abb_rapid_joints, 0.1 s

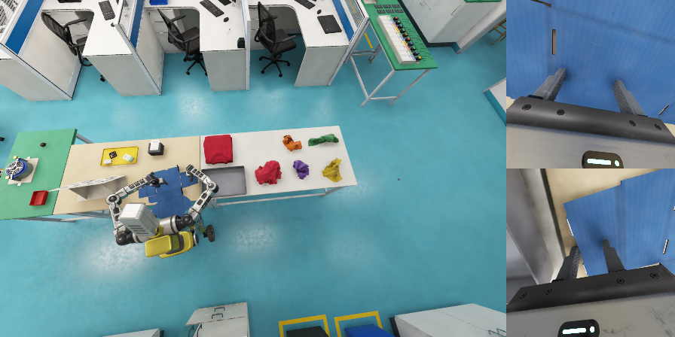R joints 87 51 -101 89 -87 74 -143, 484 -264 20, 0 9 -100, 0 100 9, 40. L joints 95 15 -113 81 -81 69 -117, 482 51 15, 0 0 -100, 0 -100 0, 84. Torso joints 349. Base. Camera -150 -611 1682, 32 -13 -94, -28 -96 4
T_ROB_R: MoveAbsJ [87.5,51.0,-100.6,88.8,-87.0,74.1,-143.0], vmax, fine, tool0;
T_ROB_R: g_MoveTo 40.1;
T_ROB_L: MoveAbsJ [95.3,15.1,-113.4,80.6,-81.0,69.2,-117.3], vmax, fine, tool0;
T_ROB_L: g_MoveTo 84.0;
Set_torso [348.6];
Set_base [0.0,0.0,0.0];

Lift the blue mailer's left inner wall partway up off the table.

T_ROB_R: MoveAbsJ [87.5,50.4,-100.1,88.8,-86.6,74.1,-142.5], vmax, fine, tool0;
T_ROB_R: g_MoveTo 40.6;
T_ROB_L: MoveAbsJ [93.7,14.6,-114.2,79.4,-81.7,68.0,-117.6], vmax, fine, tool0;
Set_torso [347.7];
Set_base [0.0,-0.1,0.0];
